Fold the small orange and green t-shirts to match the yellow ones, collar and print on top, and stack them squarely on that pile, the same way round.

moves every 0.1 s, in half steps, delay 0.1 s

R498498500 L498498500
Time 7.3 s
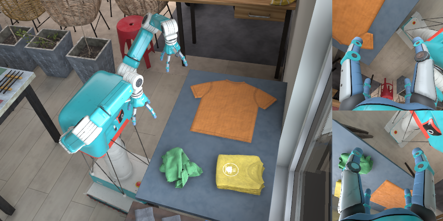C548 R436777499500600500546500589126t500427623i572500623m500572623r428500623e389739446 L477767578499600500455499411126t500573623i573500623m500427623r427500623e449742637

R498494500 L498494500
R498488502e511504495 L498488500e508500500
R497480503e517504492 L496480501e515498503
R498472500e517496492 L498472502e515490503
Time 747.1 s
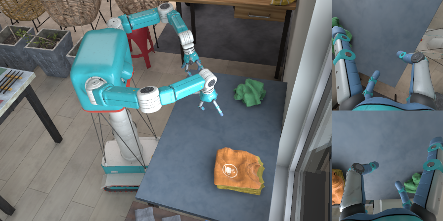C548 R518796519503599516580488559056t500466623i596500608m500535623r404500608e452735479 L505798590516597480430497428056t500535623i596500609m500465623r405500610e470747667

B512500520
R504498501 B520501533
B525501545
L500498502 B527502553
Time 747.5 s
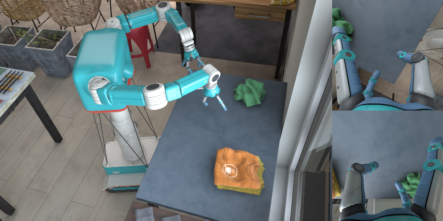C548 R525795529502599516575488565056t500466623i596500608m500535623r404500608e462735484 L508798598518597481436497424056t500535623i596500609m500465623r405500610e467747673

L499496504 B525505544
L499498502 B521507529
B515509510
R496496494 L496496494
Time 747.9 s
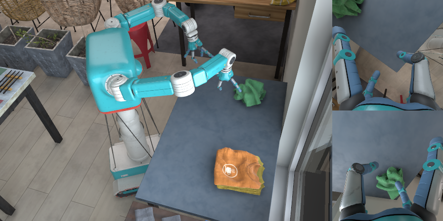C548 R544796556498599516562489578056t500466623i596500608m500535623r404500608e490735500 L514798621521597484451496413056t500535623i596500609m500465623r405500610e460747687

B506510483
B511509479
B517509465
R506502502 L506502502 B522508444
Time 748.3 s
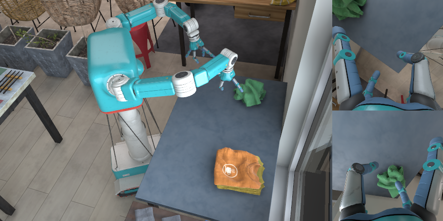C548 R545795553499599516563488576056t500466623i596500608m500535623r404500608e492735499 L516797619521596484449497414056t500535623i596500609m500465623r405500610e464747686

R498496493 B526506425
R494494492 L496494492 B530503413
B534500409
B536498405
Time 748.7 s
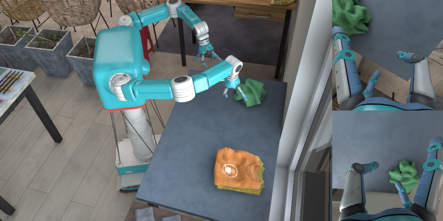C548 R549795535501599516573488567056t500466623i596500608m500535623r404500608e488735488 L530798604518596481438497422056t500535623i596500609m500465623r405500610e487747678

R500498498 L500498498 B537496406
B536492418
B535489434
B532486451
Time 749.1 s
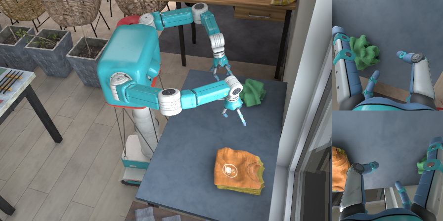C548 R544795499506599515589488544056t500466623i596500608m500535623r404500608e472735470 L545798570512597477419497442056t500535623i596500609m500465623r405500610e524747653

R502498504 L501498504 B528484467
B523482477
B517481488
B510479500
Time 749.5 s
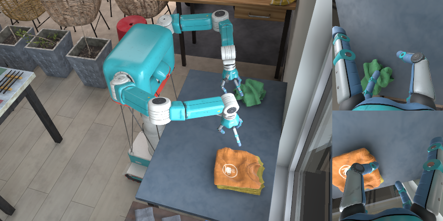C548 R539796475508599514596488527056t500466623i596500608m500535623r404500608e463735461 L553798545508597475409497458056t500535623i596500609m500465623r405500610e547747630

R497494505 B504478512
L498494507
hold
L498498499
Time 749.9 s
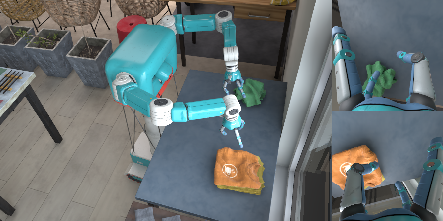C548 R541795475508599514596488527056t500466623i596500608m500535623r404500608e466735460 L555798545508597475409497458056t500535623i596500609m500465623r405500610e549747630

hold
R498498500
hold
hold
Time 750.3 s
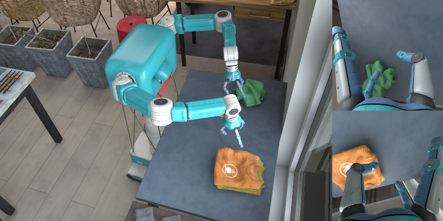C548 R541796475508599514596488527056t500466623i596500608m500535623r404500608e465735460 L555798545508597475409497458056t500535623i596500609m500465623r405500610e549747630

hold
hold
L504498501504504499500t500496500m500503500 B500500500
L510498499507508496500t500495500m500505500
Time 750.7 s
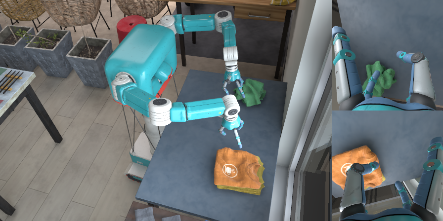C548 R540795474508599514596488526056t500466623i596500608m500535623r404500608e464735460 L555798545508597475409497458056t500535623i596500609m500465623r405500610e549747629

L516498500511514493500
L528500503514520492500t500492497i499500500m500511497r500500499
R502498501 L536504505517524494500t500499500i500500499m500501500r499500499
L538504505518524491500i501500499r498500498
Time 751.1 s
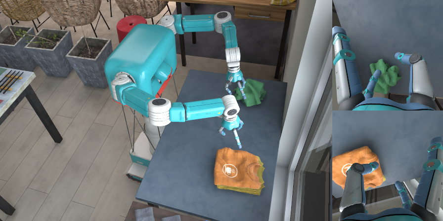C548 R540796474508599514596488526056t500466623i596500608m500535623r404500608e464735460 L559799545509598482405503468045t500529623i595500609m500471623r405500610e548746626

R499496502 L539508506518526489500i502500498
L539510508520526489500i502500498
L542514510520526491500i503500497r497500497
L544516509520526491500i502500498
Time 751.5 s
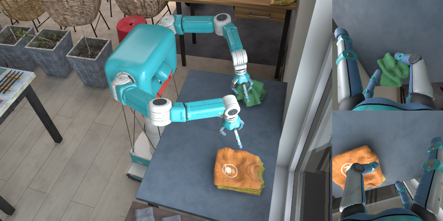C548 R540796474508599514596488526056t500466623i596500608m500535623r404500608e464735460 L568801546513599494402512488046t500529623i593500611m500470623r406500610e547746620

L544518511520526489500i502500498
R496496501 L542520512518526489500r498500498
L544526511517526494500i502500498
L544536511518526497500i502500498
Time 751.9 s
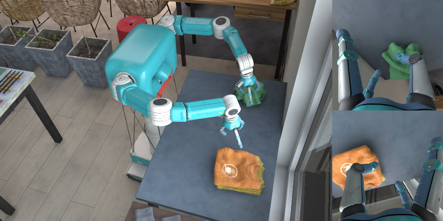C548 R540796474508599514596488526056t500466623i596500608m500535623r404500608e465735460 L577805549520598506402519509046t500529623i592500612m500470623r406500610e545747615

R498498499 L545552513515524502500i502500498
L541562514514520507500
L533554514510516506500
L521538509507512502500
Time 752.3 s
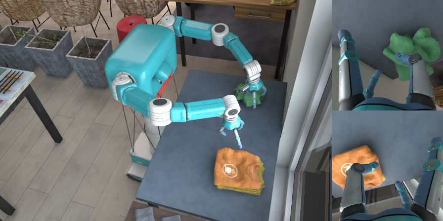C548 R540796474508599514596488526056t500466623i596500608m500535623r404500608e464735460 L587816552519597514405515528046t500529623i590500614m500470623r406500611e542755607

L510518506
hold
L500496500500500500500
hold
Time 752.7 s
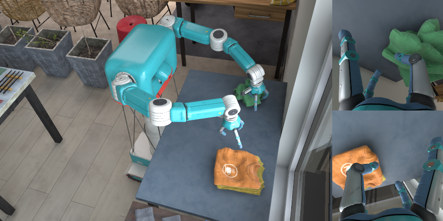C548 R540796474508599514596488526056t500466623i596500608m500535623r404500608e464735460 L590822554518597516406512533046t500529623i590500614m500470623r406500611e540759604

L498496500
hold
hold
L500514502
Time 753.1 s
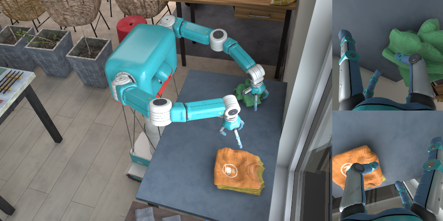C548 R540796474508599514596488526056t500466623i596500608m500535623r404500608e464735460 L590822554518597516406512533046t500529623i590500614m500470623r406500611e540759604

L503534505
L506546507
L508546506
L503544505
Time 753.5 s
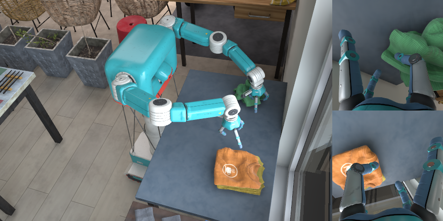C548 R540796474508599514596488526056t500466623i596500608m500535623r404500608e464735460 L591828555518597516406512533046t500529623i590500614m500470623r406500611e539763603

L503538505
L503522503
L500506502r497500497
L498498500
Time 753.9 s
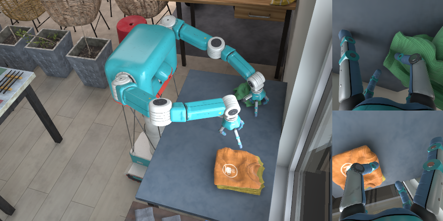C548 R540796474508599514596488526056t500466623i596500608m500535623r404500608e464735460 L592836556518597516406512533046t500529623i590500614m500470623r406500611e535768599

Lr496500496
Lr496500495
Lr495500495
Lt500495500i506500495m500504500r497500497
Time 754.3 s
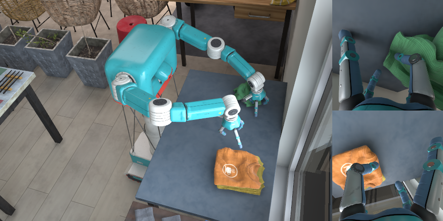C548 R540796474508599514596488526056t500466623i596500608m500535623r404500608e464735460 L592836556518597516406512533046t500529623i590500614m500470623r406500610e535768599

Lr498500498
Lt500495500m500504500r499500499
Lt500495500i503500497m500504500
Lt500495500m500504500
